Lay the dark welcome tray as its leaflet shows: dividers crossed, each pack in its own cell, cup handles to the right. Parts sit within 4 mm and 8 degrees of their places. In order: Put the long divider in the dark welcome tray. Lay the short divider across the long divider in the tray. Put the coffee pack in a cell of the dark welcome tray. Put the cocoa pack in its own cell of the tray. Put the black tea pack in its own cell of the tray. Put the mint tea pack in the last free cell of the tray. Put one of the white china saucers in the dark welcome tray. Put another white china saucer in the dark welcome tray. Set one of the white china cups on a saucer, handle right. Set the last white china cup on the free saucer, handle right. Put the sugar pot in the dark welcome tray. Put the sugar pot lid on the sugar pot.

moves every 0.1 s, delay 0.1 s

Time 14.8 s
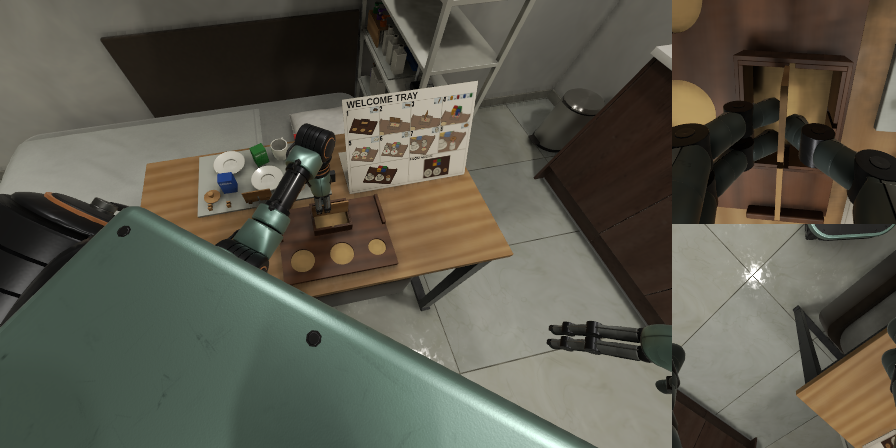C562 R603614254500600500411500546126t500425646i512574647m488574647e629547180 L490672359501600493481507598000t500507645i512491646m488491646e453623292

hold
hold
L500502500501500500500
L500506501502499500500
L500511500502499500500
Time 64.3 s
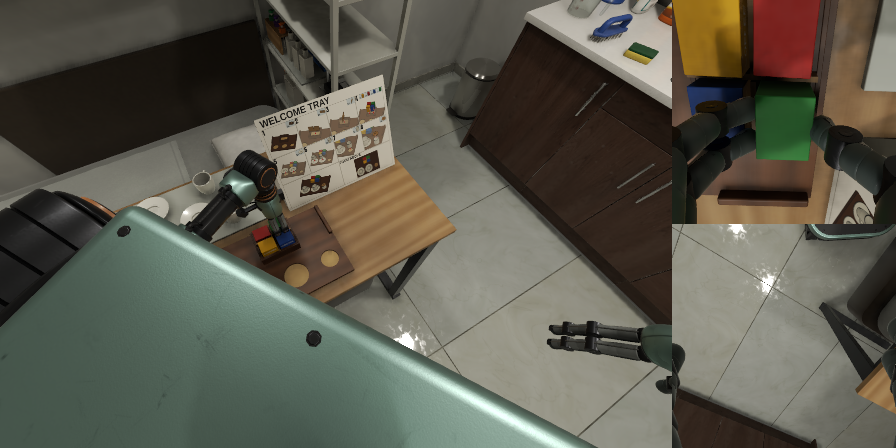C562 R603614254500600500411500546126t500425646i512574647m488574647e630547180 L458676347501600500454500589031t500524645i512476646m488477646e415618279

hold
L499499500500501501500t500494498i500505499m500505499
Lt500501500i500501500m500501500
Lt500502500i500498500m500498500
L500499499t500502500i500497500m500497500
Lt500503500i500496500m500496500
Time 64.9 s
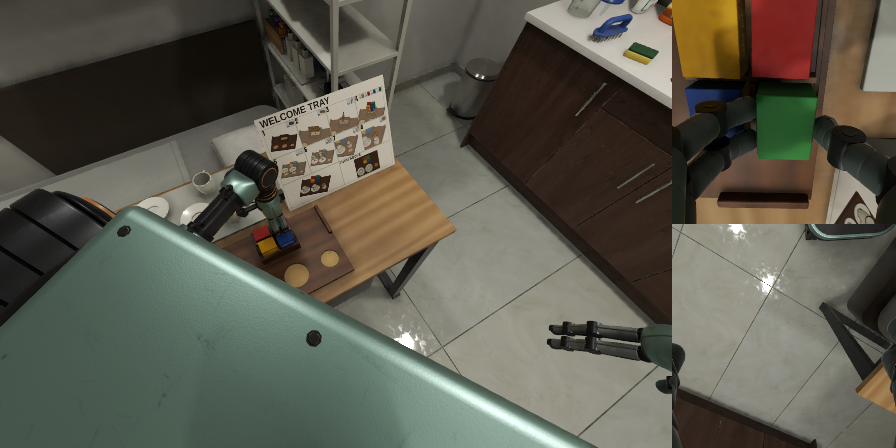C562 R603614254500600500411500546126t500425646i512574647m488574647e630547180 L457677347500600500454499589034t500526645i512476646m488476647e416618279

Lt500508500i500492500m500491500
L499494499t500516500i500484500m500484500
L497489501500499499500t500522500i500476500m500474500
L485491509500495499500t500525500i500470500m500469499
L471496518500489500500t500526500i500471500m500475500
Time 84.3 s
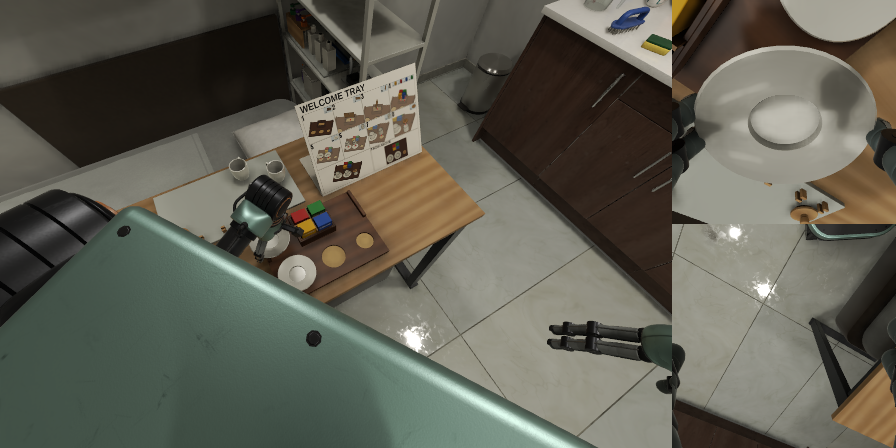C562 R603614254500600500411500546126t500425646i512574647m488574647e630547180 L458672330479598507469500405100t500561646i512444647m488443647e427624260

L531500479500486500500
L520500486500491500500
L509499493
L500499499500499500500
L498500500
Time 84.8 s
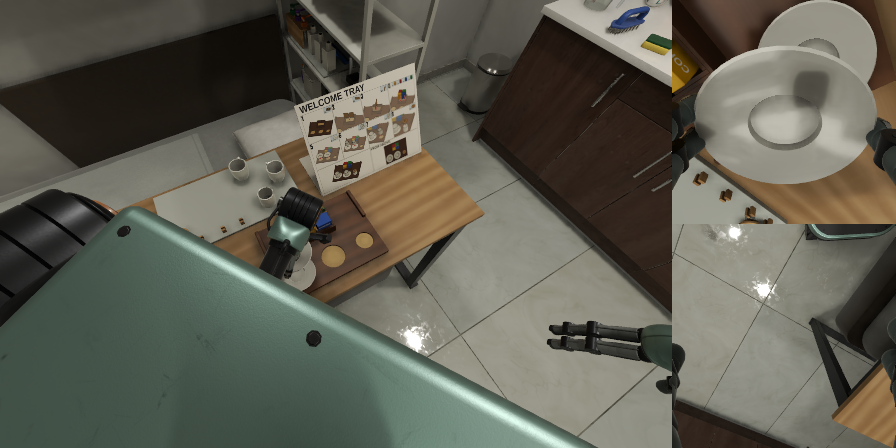C562 R603614254500600500411500546126t500425646i512574647m488574647e629547180 L471671322478598503489500401100t500561646i512444647m488443647e450626249

hold
B500500495
B501501482
B503502464
B504504448
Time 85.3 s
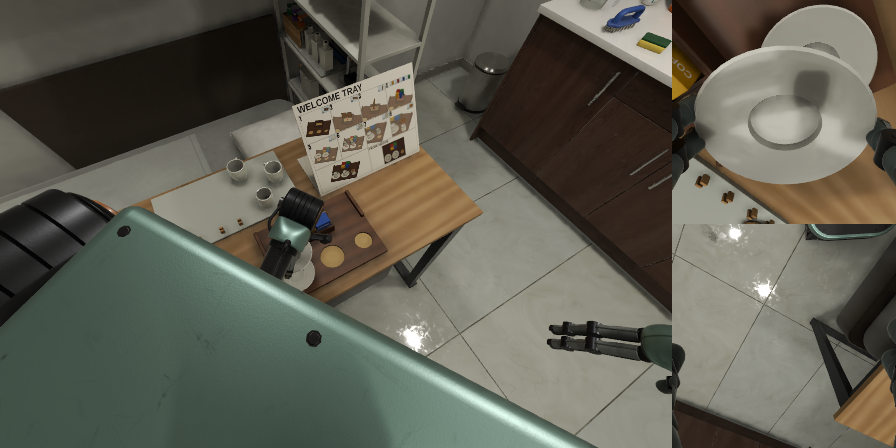C562 R603614254500600500411500546126t500425646i512574647m488574647e630547180 L471672321478598502489500401100t500561646i512444647m488443647e451626249

B505504438
B505504436
B505503441
B504503453
B502502473
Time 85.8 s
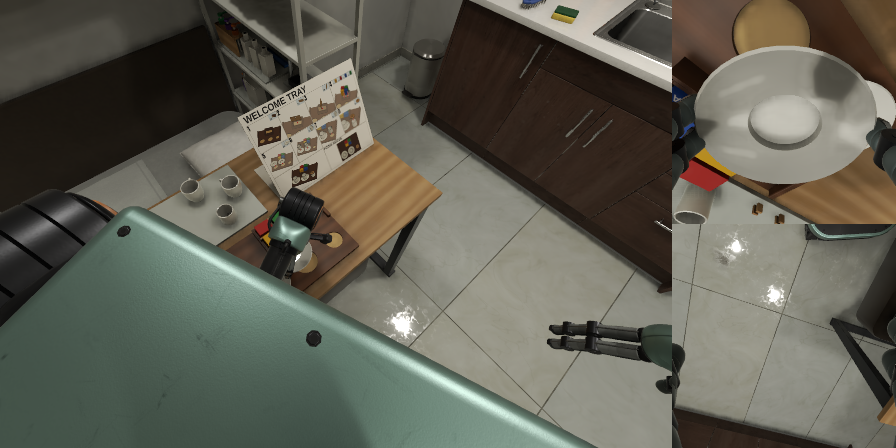C562 R603614254500600500411500546126t500425646i512574647m488574647e629547178 L471672322478598502489500401100t500561646i512444647m488443647e451626250

hold
L498499500
hold
hold
hold
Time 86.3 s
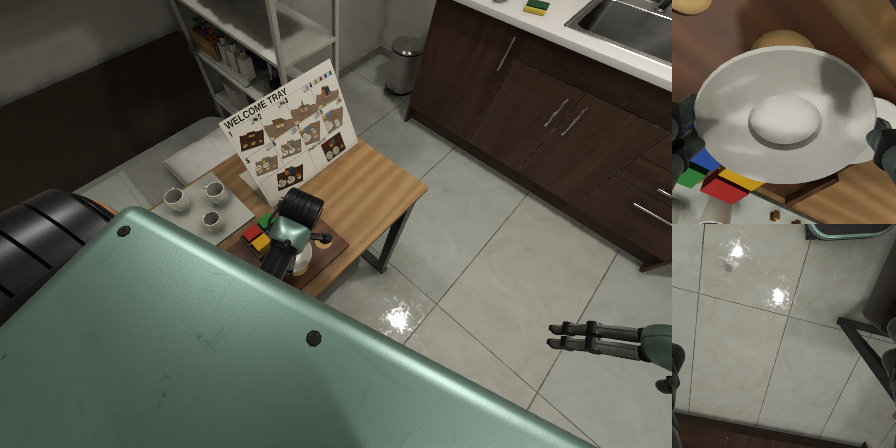C562 R603614254500600500411500546126t500425646i512574647m488574647e630547180 L471672322478598502489500401100t500561646i512444647m488443647e451626249

L500513500
L500526501499500500500
L500535501
L500535501
L500529500500500499500
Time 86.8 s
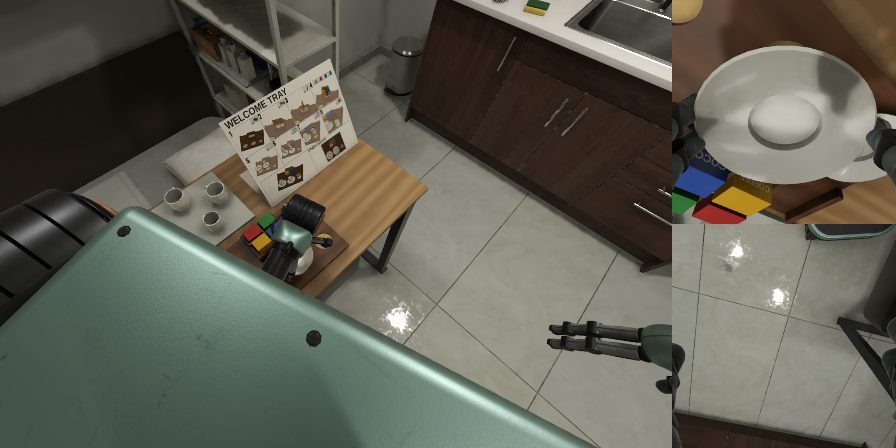C562 R603614254500600500411500546126t500425646i512574647m488574647e630547180 L471681322478597501489499401100t500561646i512444647m488443647e449626250

L499520500
L499510500
L499504499
L499501499
hold
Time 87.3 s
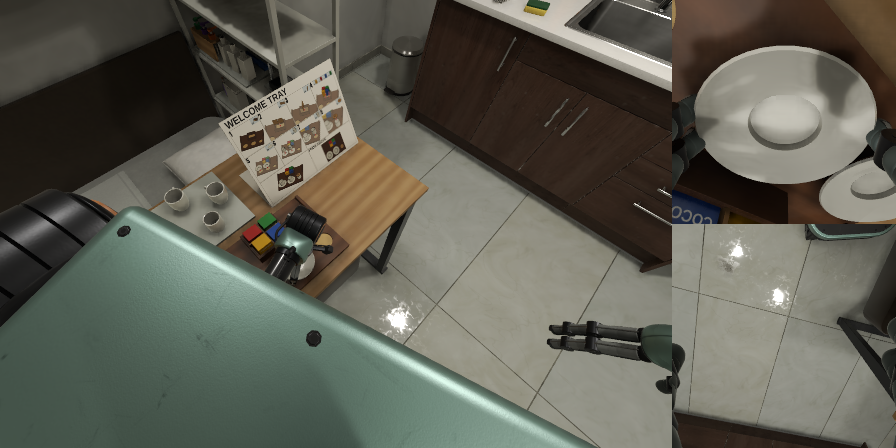C562 R603614254500600500411500546126t500425646i512574647m488574647e630547180 L472690322478598501489499401100t500561646i512444647m488443647e448626251

hold
Lt500494501i500504501m500506501
L499500499499501500500t500501500i500501500m500500501
Lt500501500i500498500m500498500
Lt500502500i500497500m500497500
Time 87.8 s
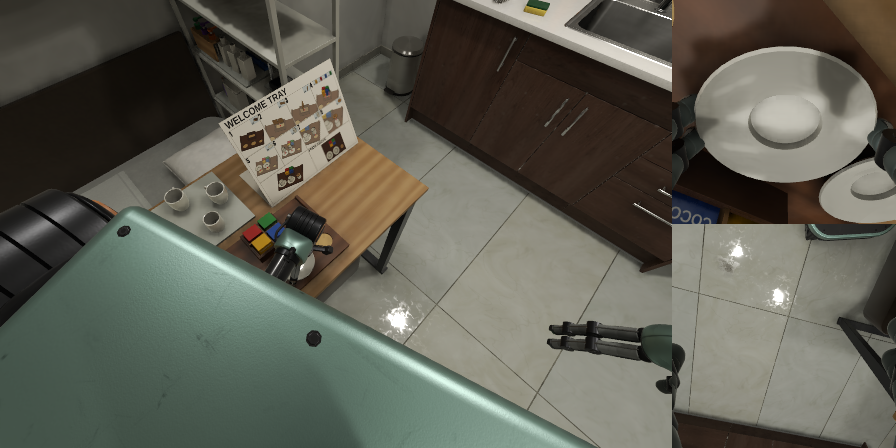C562 R603614254500600500411500546126t500425646i512574647m488574647e630547180 L472690322479598502489499401103t500562645i512443647m488442647e448626251

Lt500503500i500496500m500496500
Lt500507500i500490500m500492500
Li500487500m500492500
L499499500i500488499
L499490500t500501500i500492499
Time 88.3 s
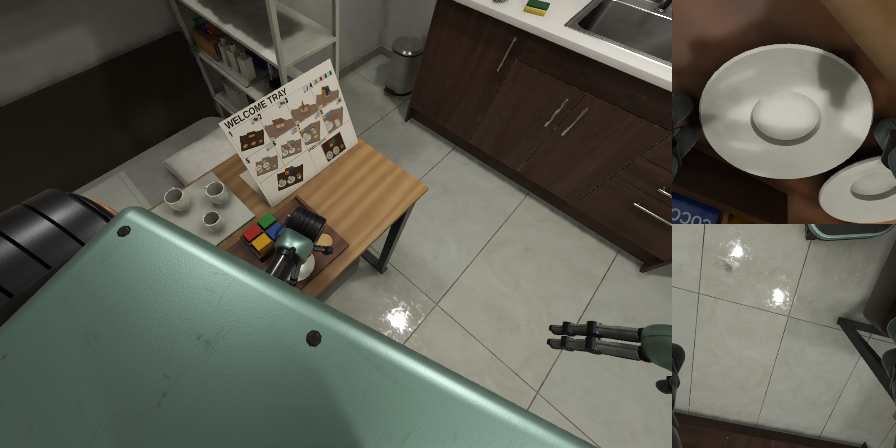C562 R603614254500600500411500546126t500425646i512574647m488574647e630547180 L472691322479598501489499401120t500570645i512432647m488433647e448626251

L499482500i500501500
L499485499
hold
Li500502500
hold
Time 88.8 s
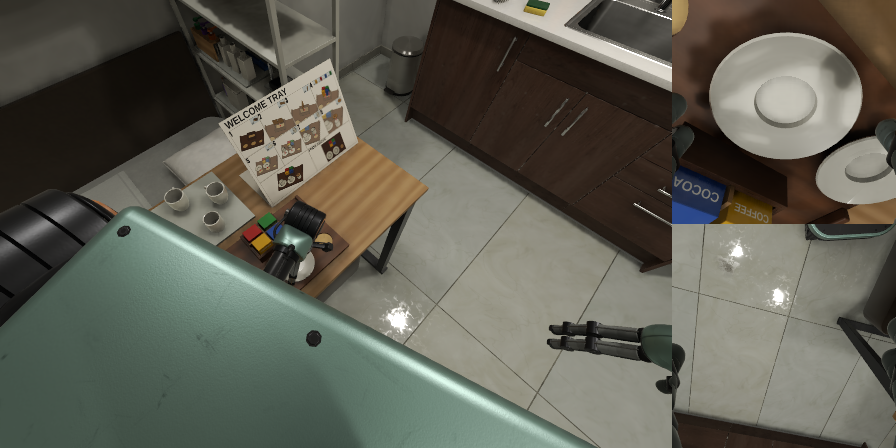C562 R603614254500600500411500546126t500425646i512574647m488574647e630547180 L472685322479598501489499401122t500570645i512431647m488432647e449626250

hold
hold
L498500500
L498500501
hold
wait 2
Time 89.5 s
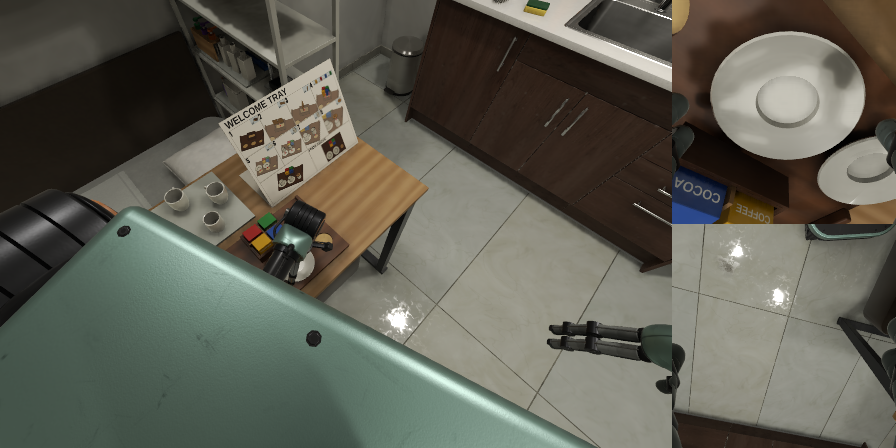C562 R603614254500600500411500546126t500425646i512574647m488574647e630547180 L472686322479598501489499401121t500570645i512432646m488432647e448626251

L499488499t500491500i500509500m500508500
L497476500t500488500i500512500m500512500
L489472505500501499500t500489500i500512500m500511500
L477475511500502498500t500493500i500512500m500511500
L464482519500503497500t500495500i500512500m500511500
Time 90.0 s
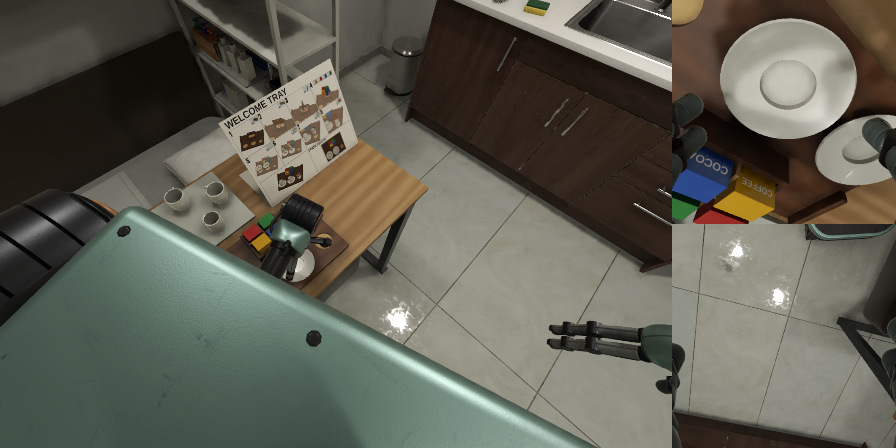C562 R603614254500600500411500546126t500425646i512574647m488574647e629547180 L470678323479598501488499401100t500559646i512442647m488442647e446626252

L456491525499504497500t500495500i500512500m500511500
L452497529499505496500t500494500i500510500m500511500
L454499530499505496500t500493500i500505500m500504500
L455499530500505496500t500492500i500504500m500505500
L457499530500504496500t500491500
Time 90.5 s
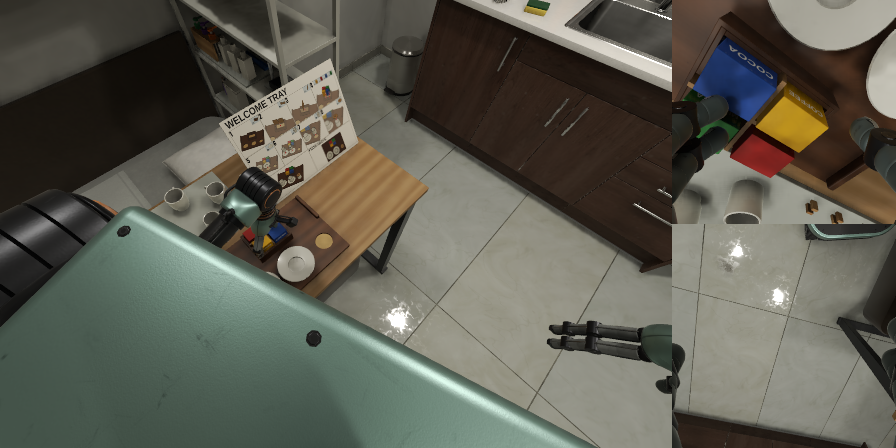C562 R603614254500600500411500546126t500425646i512574647m488574647e630547180 L450674336484599502481499402078t500551646i512457647m488456647e412618270

L457499532499504496500t500501500i500503500
L458499534499505496500t500498500i500506500m500506500
L459499535500505496500t500497500i500501500m500501500
L460499536500505496500i500502500m500502500
L461499537500505496500t500498500i500497500m500499500
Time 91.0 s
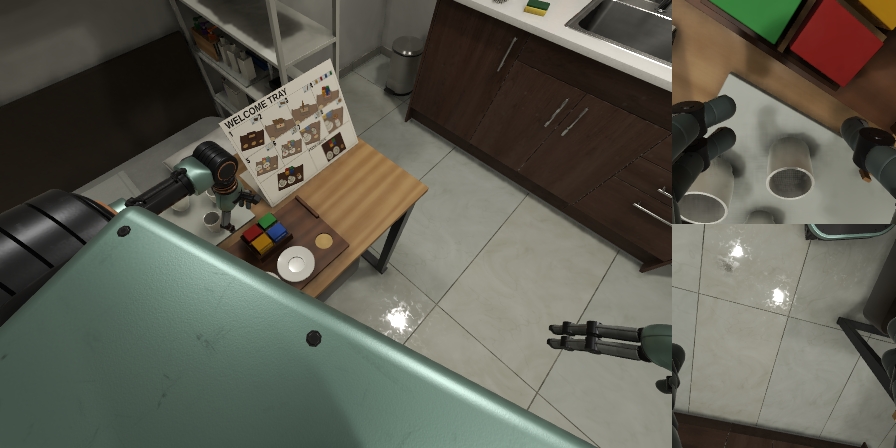C562 R603614254500600500411500546126t500425646i512574647m488574647e630547180 L428674353491600502473499404067t500545646i512462647m488461647e392598287

L462499538499504496500t500498500m500499500
L464499539499504497500t500499500
L466499538500505497500i500499500
L472500532500504498500
L481501523500503499500
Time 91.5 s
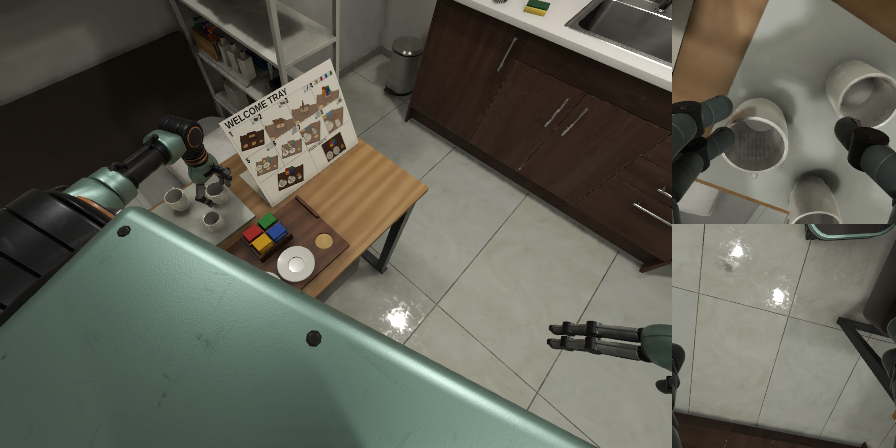C562 R603614254500600500411500546126t500425646i512574647m488574647e630547180 L411674372498600500466499406065t500542646i512459647m488460647e394595298

L490501512
hold
hold
hold
hold
